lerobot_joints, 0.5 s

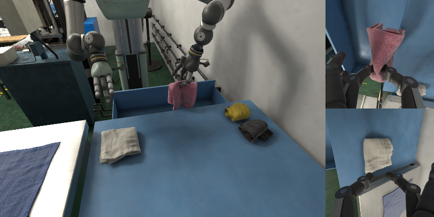R joints 19 10 -16 106 -52 -79 64, 624 -112 999, 61 8 -79, 78 9 61, 24, tips 0 -22 145, 23 102 129, 0 20 146, -23 103 129. L joints 66 50 -75 93 -80 2 -49, 507 228 967, -9 -30 -95, 100 1 -10, 0, tips 0 10 143, 23 -78 145, 0 -8 146, -23 -78 145. Torso joints 861. Base. Camera 1197 2 1378, -77 14 -62, 20 98 -2
{"right_j1.pos": 18.7, "right_j2.pos": 10.4, "right_j3.pos": -16.0, "right_j4.pos": 105.8, "right_j5.pos": -51.6, "right_j6.pos": -78.8, "right_j7.pos": 64.4, "right_grip.pos": 19, "right_thumb_x.pos": 0.0, "right_thumb_y.pos": -21.9, "right_thumb_z.pos": 144.7, "right_index_x.pos": 23.0, "right_index_y.pos": 102.3, "right_index_z.pos": 129.4, "right_middle_x.pos": 0.0, "right_middle_y.pos": 20.1, "right_middle_z.pos": 146.2, "right_ring_x.pos": -23.0, "right_ring_y.pos": 102.9, "right_ring_z.pos": 128.9, "left_j1.pos": 66.4, "left_j2.pos": 50.0, "left_j3.pos": -74.7, "left_j4.pos": 93.0, "left_j5.pos": -79.9, "left_j6.pos": 1.7, "left_j7.pos": -48.7, "left_grip.pos": 0, "left_thumb_x.pos": 0.0, "left_thumb_y.pos": 9.6, "left_thumb_z.pos": 143.1, "left_index_x.pos": 23.0, "left_index_y.pos": -77.9, "left_index_z.pos": 144.8, "left_middle_x.pos": 0.0, "left_middle_y.pos": -8.3, "left_middle_z.pos": 146.3, "left_ring_x.pos": -23.0, "left_ring_y.pos": -77.6, "left_ring_z.pos": 145.3, "t1.pos": 860.7, "forward.pos": 0.0, "left.pos": 0.0, "turn_left.pos": 0.0}

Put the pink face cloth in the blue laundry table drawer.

{"right_j1.pos": 18.6, "right_j2.pos": 10.6, "right_j3.pos": -16.2, "right_j4.pos": 105.8, "right_j5.pos": -51.5, "right_j6.pos": -78.7, "right_j7.pos": 64.5, "right_grip.pos": 19, "right_thumb_x.pos": 0.0, "right_thumb_y.pos": -22.1, "right_thumb_z.pos": 144.6, "right_index_x.pos": 23.0, "right_index_y.pos": 103.1, "right_index_z.pos": 128.8, "right_middle_x.pos": 0.0, "right_middle_y.pos": 20.2, "right_middle_z.pos": 146.1, "right_ring_x.pos": -23.0, "right_ring_y.pos": 103.0, "right_ring_z.pos": 129.2, "left_j1.pos": 77.4, "left_j2.pos": 43.1, "left_j3.pos": -86.3, "left_j4.pos": 78.8, "left_j5.pos": -83.8, "left_j6.pos": 16.3, "left_j7.pos": -52.0, "left_grip.pos": 0, "left_thumb_x.pos": 0.0, "left_thumb_y.pos": -11.0, "left_thumb_z.pos": 132.1, "left_index_x.pos": 23.0, "left_index_y.pos": -78.2, "left_index_z.pos": 145.0, "left_middle_x.pos": 0.0, "left_middle_y.pos": 25.2, "left_middle_z.pos": 123.9, "left_ring_x.pos": -23.0, "left_ring_y.pos": -77.7, "left_ring_z.pos": 144.5, "t1.pos": 861.5, "forward.pos": -0.1, "left.pos": 0.0, "turn_left.pos": 0.0}
